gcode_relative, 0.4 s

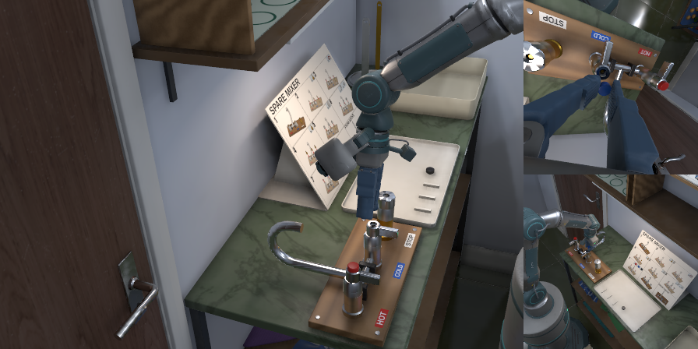R 359 310 164, -13 22 -97, -49 83 26, 18. Base. Camera -363 1015 924, 70 -45 -55, -58 -81 -8

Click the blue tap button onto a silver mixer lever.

G91 G1 X-6.2 Y-3.4 Z-4.1 A0.2 B0.2 C0.0 S0.0
